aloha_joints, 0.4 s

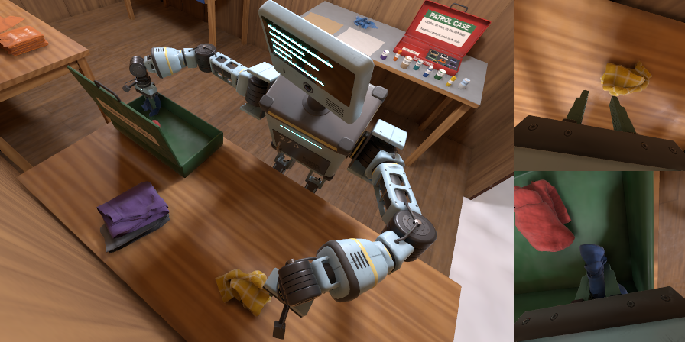R joints 127 106 -108 66 95 -85 -40, 221 -776 65, 1 10 -100, 0 -100 -10, 16. L joints 131 29 -100 68 -78 93 38, 618 221 218, -1 1 -100, 0 -100 -1, 39. Torso joints 406. Base. Camera 785 160 941, -53 -26 -81, -57 81 11
[2.287, 0.502, -1.742, 1.186, -1.353, 1.620, 0.664, 0.36, 2.223, 1.845, -1.888, 1.150, 1.660, -1.481, -0.702, 0.14, 0.406, 0.000, 0.000, 0.000]

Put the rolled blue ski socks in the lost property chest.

[2.287, 0.502, -1.742, 1.186, -1.353, 1.620, 0.664, 0.36, 2.217, 1.860, -1.904, 1.189, 1.666, -1.458, -0.675, 0.07, 0.406, 0.000, 0.000, 0.000]
